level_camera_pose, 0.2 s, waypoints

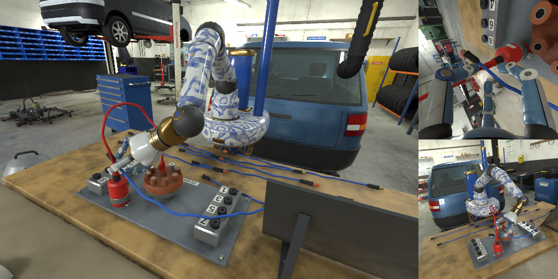R -240 283 460, -78 59 19, 33 65 -68, 38, tips 0 -27 146, 23 14 147, -23 13 147. Base. Camera 432, 1 39 92, 100 -3 0
R440571365422559519533565432038t500500500i500500500m500500500 B500500500

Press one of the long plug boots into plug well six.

R438572365422559519533565431038
